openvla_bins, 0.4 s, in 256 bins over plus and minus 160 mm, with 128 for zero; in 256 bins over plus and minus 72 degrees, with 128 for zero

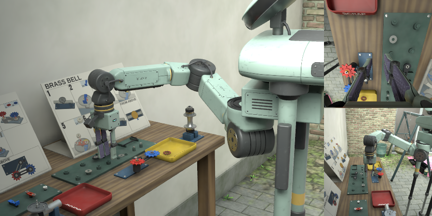R -178 148 1535, 6 95 30, -80 -14 59, 31. Camera 675, -4 -95 -30

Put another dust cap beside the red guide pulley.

83 147 123 128 129 128 67
